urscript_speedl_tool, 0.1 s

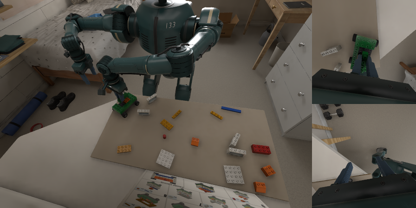R -412 522 614, -1 100 0, 18 0 98, 70. L -227 555 478, 0 100 0, -81 0 59, 15. Base. Camera 653, -6 79 61, 100 7 0

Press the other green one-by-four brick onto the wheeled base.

speedl(in_tool([0.000, 0.000, 0.000, 0.00, 0.00, 0.00]), a=5) # right
rq_move(93) # right
speedl(in_tool([0.014, 0.054, 0.017, 0.03, 0.02, 0.08]), a=5) # left
rq_move(255) # left
set_base([0.000, 0.000, 0.00])
